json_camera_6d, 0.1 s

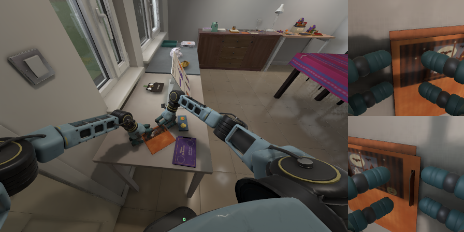R -66 74 718, -38 81 44, 72 -4 69, 26, tips 19 -21 109, 19 21 109, -19 21 109, -19 -21 109. L -167 127 671, 25 53 81, 78 -61 16, 25, tips 19 21 109, 19 -21 109, -19 -21 109, -19 21 109. Base. Head -25 46. Camera 573, 0 -70 -72
{"right": {"position": [-0.066, 0.074, 0.718], "rotation": [-0.577, -0.585, 0.571, 0.721, -0.035, 0.692], "gripper": 0.026, "thumb": [0.019, -0.021, 0.109], "index": [0.019, 0.021, 0.109], "middle": [-0.019, 0.021, 0.109], "ring": [-0.019, -0.021, 0.109]}, "left": {"position": [-0.167, 0.127, 0.671], "rotation": [-0.575, -0.591, 0.567, 0.779, -0.607, 0.157], "gripper": 0.025, "thumb": [0.019, 0.021, 0.109], "index": [0.019, -0.021, 0.109], "middle": [-0.019, -0.021, 0.109], "ring": [-0.019, 0.021, 0.109]}, "base": [0.000, 0.000, 0.000], "head": [-0.435, 0.798]}

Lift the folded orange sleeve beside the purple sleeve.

{"right": {"position": [-0.073, 0.078, 0.715], "rotation": [-0.576, -0.586, 0.570, 0.721, -0.035, 0.692], "gripper": 0.026, "thumb": [0.019, -0.021, 0.109], "index": [0.019, 0.022, 0.109], "middle": [-0.019, 0.021, 0.109], "ring": [-0.019, -0.021, 0.109]}, "left": {"position": [-0.159, 0.124, 0.675], "rotation": [-0.575, -0.591, 0.565, 0.779, -0.608, 0.157], "gripper": 0.025, "thumb": [0.019, 0.021, 0.109], "index": [0.019, -0.021, 0.109], "middle": [-0.019, -0.021, 0.109], "ring": [-0.019, 0.021, 0.109]}, "base": [0.000, 0.000, 0.000], "head": [-0.434, 0.798]}
